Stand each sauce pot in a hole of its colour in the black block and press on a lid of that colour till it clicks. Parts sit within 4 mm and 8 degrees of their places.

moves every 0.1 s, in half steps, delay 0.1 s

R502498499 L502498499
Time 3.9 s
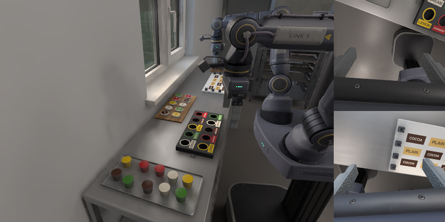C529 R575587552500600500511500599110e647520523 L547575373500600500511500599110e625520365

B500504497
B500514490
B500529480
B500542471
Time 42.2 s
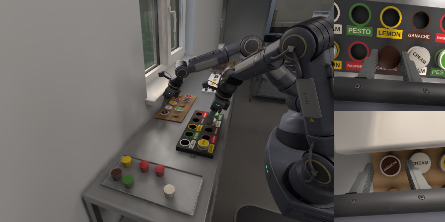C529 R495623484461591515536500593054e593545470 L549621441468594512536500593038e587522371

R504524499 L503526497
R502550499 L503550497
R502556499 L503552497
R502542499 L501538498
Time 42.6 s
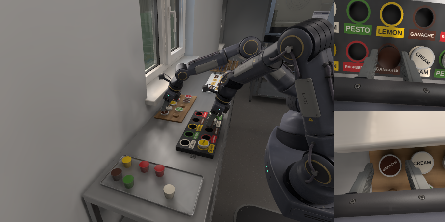C529 R496628484461591515536500593054e592547470 L549626440468594512536500593038e587524374

R504526499 L503526497
R504516499 L501516498
R501506498
hold
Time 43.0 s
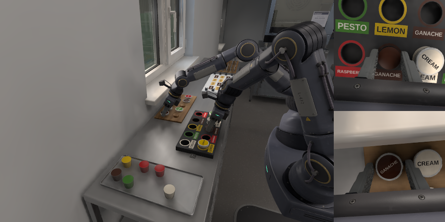C529 R496635484461591515536500593054e590549470 L549633440468594512536500593038e586525378

hold
R502498499500500500491 L502500499500500500511
hold
hold
hold
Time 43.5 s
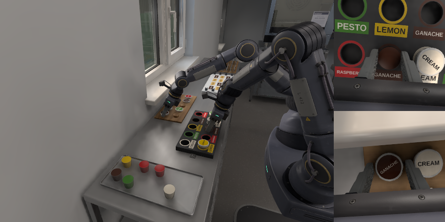C529 R496636484461591515536500593047e590549470 L549633440468594512536500593048e586525378

R501494498 L501494498
R501478498 L501478498
R503458497500500500497 L499460496
R514450490 L485452486
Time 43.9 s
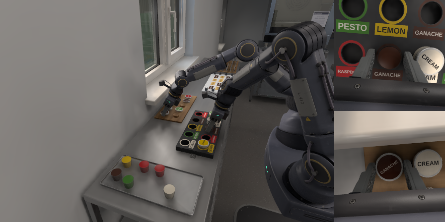C529 R496634484461591515536500593047e590549470 L549631440468594512536500593049e586525377

R527452477 L469454472
R542462465e536460494 L449464455
R554472457 L432476441
R561486451 L422488433
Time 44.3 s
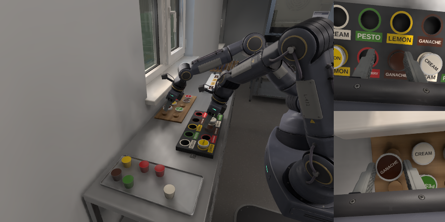C529 R502624478461591515536500593047e599539468 L540622433468594512536500593049e584522365

R564494448 L416496429
R566498447 L416498429
R568498447 L414498427
R567498445 L414498427
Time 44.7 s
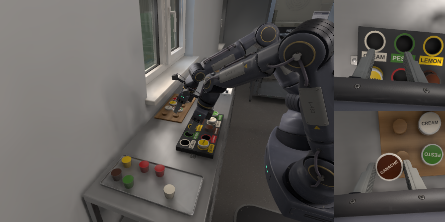C529 R516623467461591515536500593047e608530463 L522621418469594512536500593049e578524356

R566498447 L416500429
R568498447 L414500427
R566498447 L416498429
R566500447 L416498429
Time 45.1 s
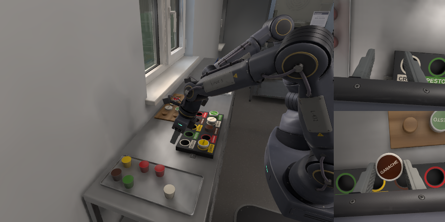C529 R530623456461591515536500593047e617524458 L503621403469594512536500593049e571527349

R566500447 L416498429
R564500450 L419498432
R559498453 L426498439
R549498462 L439498449
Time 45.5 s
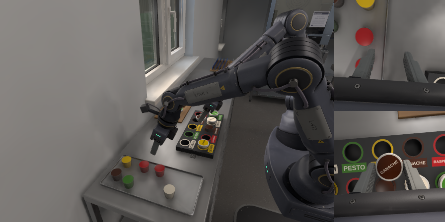C529 R543623445461591515536500593047e626519454 L485621388469594513536500593049e564532344

R536500475 L458500464
R519500488 L480498483
hold
hold
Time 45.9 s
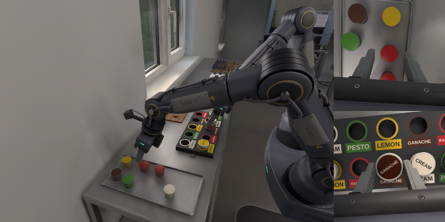C529 R549623440461591515536500593047e628518453 L477621381469594513536500593049e561535343

hold
R502498499
hold
L502498501
hold
L502498501
hold
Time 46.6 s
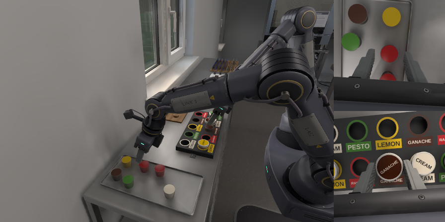C529 R549623440461591515536500593047e628518453 L477621382468594512536500593049e561535343

hold
R502516499 L502524501
R502534499 L503550503
R502536499 L502554501e480520502
R502528501 L502540501e484516501
